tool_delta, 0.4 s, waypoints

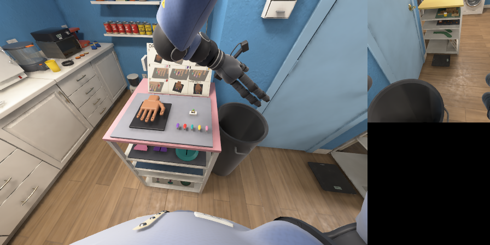R 265 252 435, 86 50 12, 4 17 -98, 152, tips 0 -92 177, 15 90 178, -15 90 178. Camera 501, 0 74 67, 100 0 0

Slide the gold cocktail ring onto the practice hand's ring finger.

R448511531500500500500
